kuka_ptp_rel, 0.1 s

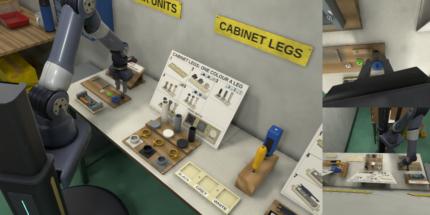R joints 24 40 96 0 44 1, 447 -170 67, -1 0 -100, -42 -91 0, 32. Torso joints 502. Base. Camera -692 -472 877, 78 7 -62, 12 -99 4

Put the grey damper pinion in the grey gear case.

PTP_REL {A1 0.17, A2 0.52, A3 -0.08, A4 0.16, A5 -0.33, A6 -2.19}
